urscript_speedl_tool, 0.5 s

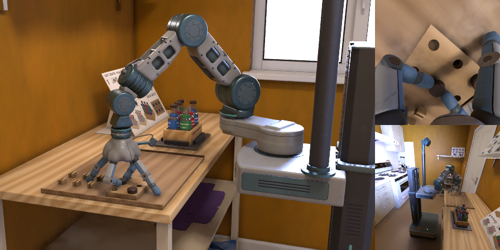R -188 520 1277, 0 100 0, -39 0 -92, 24, tips 0 -21 126, 116 0 145, 0 22 126, -115 0 145. Base. Camera 1331, 0 25 97, 100 -1 0

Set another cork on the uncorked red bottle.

speedl(in_tool([0.000, -0.010, -0.070, 0.00, 0.00, 0.05]), a=5)
rq_move(241)
set_thumb([0.000, 0.000, 0.000])
set_index([-0.016, 0.000, 0.012])
set_middle([0.000, 0.000, 0.000])
set_ring([0.018, 0.000, 0.011])
set_base([0.000, 0.000, 0.000])
